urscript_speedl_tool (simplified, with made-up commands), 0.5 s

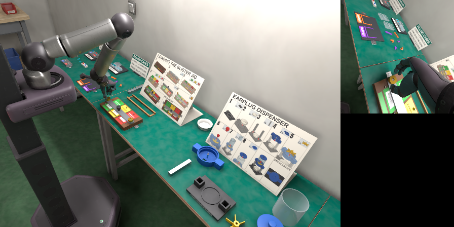R -350 810 1187, 0 100 -1, 15 1 99, 37, tips 15 21 124, 24 73 125, 6 73 125, -10 40 66, -21 39 60. Base. Camera 1683, 3 62 79, 100 -5 0

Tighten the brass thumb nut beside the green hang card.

speedl(in_tool([-0.001, 0.000, 0.027, 0.00, 0.00, 0.00]), a=5)
rq_move(159)
set_thumb([0.000, 0.000, 0.000])
set_index([0.000, 0.000, 0.000])
set_middle([0.000, 0.000, 0.000])
set_ring([0.000, 0.000, 0.000])
set_little([0.000, 0.000, 0.000])
set_base([0.000, 0.000, 0.000])
